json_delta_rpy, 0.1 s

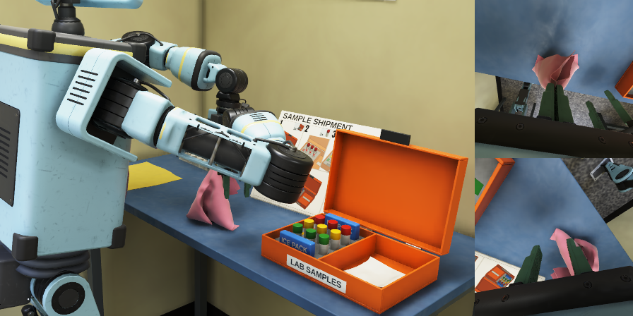R 381 -169 133, 16 22 -96, -87 50 -3, 42. L 430 -45 197, -16 1 -99, 1 -100 -1, 2. Base. Camera -535 -1215 636, 63 72 -28, 76 -65 2

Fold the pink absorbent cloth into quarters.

{"right": {"position": {"x": 3.6, "y": -2.1, "z": -1.9}, "rotation": {"roll": -0.6, "pitch": 0.1, "yaw": 3.8}}, "left": {"grip": 0.00}}
